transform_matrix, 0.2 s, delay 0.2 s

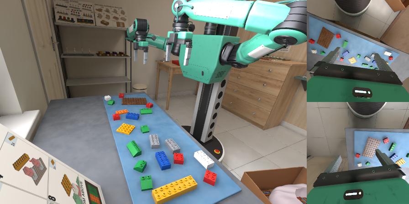R 463 -194 252, 0 0 -100, 0 100 0, 110. L 478 156 308, 0 0 -100, 0 100 0, 110. Base. Camera 979 664 401, -55 -73 -40, -81 58 6
right matrix: -1.000 0.001 -0.003 0.463 0.001 1.000 -0.001 -0.194 0.003 -0.001 -1.000 0.252; gripper: 0.110
left matrix: -1.000 -0.001 -0.003 0.478 -0.001 1.000 0.000 0.156 0.003 0.000 -1.000 0.308; gripper: 0.110
base: 0.000 0.000 0.000

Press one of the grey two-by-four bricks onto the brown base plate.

right matrix: -1.000 0.001 -0.001 0.463 0.001 1.000 0.000 -0.194 0.001 0.000 -1.000 0.252
left matrix: -1.000 -0.001 -0.001 0.477 -0.001 1.000 0.000 0.156 0.001 0.000 -1.000 0.308
base: 0.060 0.033 -0.168
